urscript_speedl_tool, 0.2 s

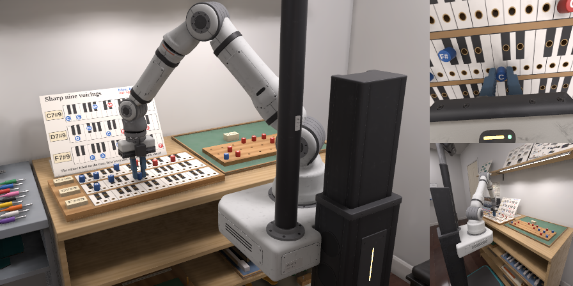R -260 542 1263, 1 100 0, 86 0 51, 17. Base. Camera 586, -1 33 94, 100 2 0

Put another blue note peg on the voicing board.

speedl(in_tool([0.001, 0.000, 0.018, 0.00, 0.00, 0.00]), a=5)
rq_move(254)
set_base([0.000, 0.000, 0.00])
